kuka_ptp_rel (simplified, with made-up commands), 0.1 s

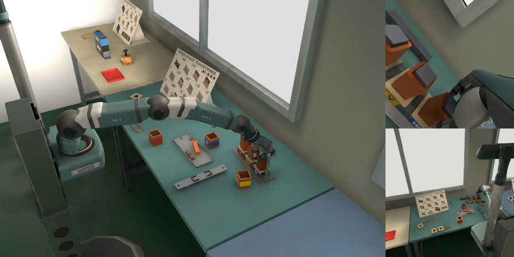R joints 22 76 37 28 -20, 797 -299 945, -3 -21 -98, 99 -11 0, 34, tips 15 13 124, 15 80 125, 6 44 74. Torso joints 727. Base. Camera -70 -1201 1994, 39 71 -59, 87 -49 -1

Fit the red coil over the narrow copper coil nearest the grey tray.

PTP_REL {A1 -0.01, A2 0.03, A3 -0.22, A4 0.21, A5 0.00}
GRIP(33.9)
SET_torso({t1 9.3})
